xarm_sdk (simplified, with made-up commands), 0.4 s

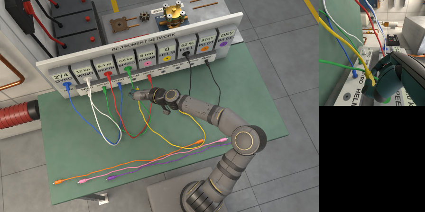R 558 115 146, 71 9 -70, 7 98 20, 4, tips 15 26 91, 15 47 92, 6 37 53. Base. Camera 71 149 1181, 35 -10 -93, -29 -96 -1
arm.set_servo_cartesian([557.6, 114.5, 146.3, 164.0, 43.1, 164.6])
arm.set_gripper_position(39)
arm.move_thumb(14.7, 25.9, 91.0)
arm.move_index(15.3, 47.1, 92.4)
arm.move_middle(5.7, 37.5, 52.7)
base.move(0.0, 0.0, 0.0)

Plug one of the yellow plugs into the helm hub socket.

arm.set_servo_cartesian([594.6, 126.2, 83.6, 166.1, 42.5, 169.0])
arm.set_gripper_position(0)
arm.move_thumb(14.7, 31.9, 88.0)
arm.move_index(16.3, 41.1, 89.4)
arm.move_middle(5.7, 37.3, 51.9)
base.move(0.0, -0.1, 0.0)
